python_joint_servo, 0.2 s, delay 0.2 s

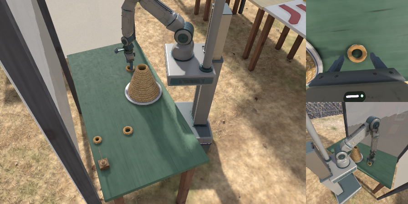R joints 14 47 -2 126 18 7 -53, 431 -108 40, 1 1 -100, 33 -94 0, 83. Torso joints 583. Base. Camera 293 1309 1207, -2 -66 -75, -100 3 0
arm.servo_j([0.250, 0.818, -0.043, 2.196, 0.311, 0.129, -0.928])
arm.gripper.move(0.083)
torso.move(0.583)
base.move(0.000, 0.000, 0.000)

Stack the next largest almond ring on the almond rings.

arm.servo_j([0.255, 0.878, -0.033, 2.176, 0.306, 0.085, -0.929])
